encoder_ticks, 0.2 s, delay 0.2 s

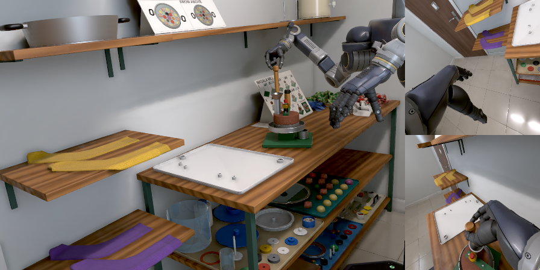R joints 91 73 -37 73 108 -107 7, 356 -478 366, 3 71 -70, 100 -5 0, 12, tips 16 29 124, 15 66 125, 7 45 63, -10 43 56, -22 42 51. L joints -93 -67 145 127 82 -114 20, 322 350 308, 0 0 -100, -100 0 0, 96, tips 15 12 123, 21 -106 124, 4 -106 125, -13 -107 122, -28 -104 102. Torso joints 579. Base. Camera 708 1270 567, 1 -96 -27, -100 2 -9
3087,2879,1631,2882,3276,833,2129,12,16,29,124,15,66,125,7,45,63,-10,43,56,-22,42,51,990,1287,3698,3492,2983,753,2281,96,15,12,123,21,-106,124,4,-106,125,-13,-107,122,-28,-104,102,579,0,0,2048

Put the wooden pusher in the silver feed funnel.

3101,2842,1605,2895,3261,849,2098,0,17,40,121,17,57,122,7,45,63,-10,43,56,-22,42,51,991,1290,3697,3493,2982,753,2280,96,15,12,123,21,-106,124,4,-106,125,-13,-107,122,-28,-104,102,580,0,0,2048
